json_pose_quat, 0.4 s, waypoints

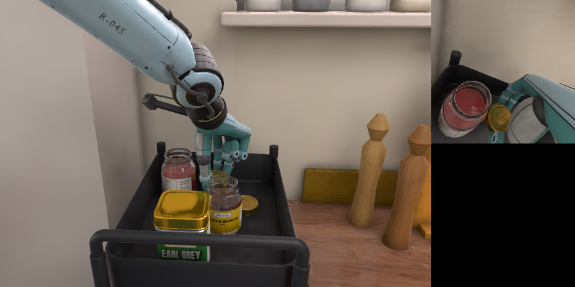R 445 -737 739, -1 0 -100, 55 -84 0, 52, tips 19 20 148, 29 91 149, 7 89 148, -12 51 67, -26 49 60. Camera -78 -390 1069, 77 -51 -38, -55 -83 0
{"arm": {"position": [0.445, -0.737, 0.739], "rotation": [0.000, 0.959, 0.284, -0.003], "gripper": 0.052, "thumb": [0.019, 0.020, 0.148], "index": [0.029, 0.091, 0.149], "middle": [0.007, 0.089, 0.148], "ring": [-0.012, 0.051, 0.067], "little": [-0.026, 0.049, 0.060]}}

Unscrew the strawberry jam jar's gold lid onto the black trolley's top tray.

{"arm": {"position": [0.445, -0.738, 0.700], "rotation": [-0.001, 0.959, 0.284, -0.001], "gripper": 0.037, "thumb": [0.022, 0.057, 0.138], "index": [0.026, 0.071, 0.145], "middle": [0.007, 0.072, 0.144], "little": [-0.025, 0.049, 0.061]}}
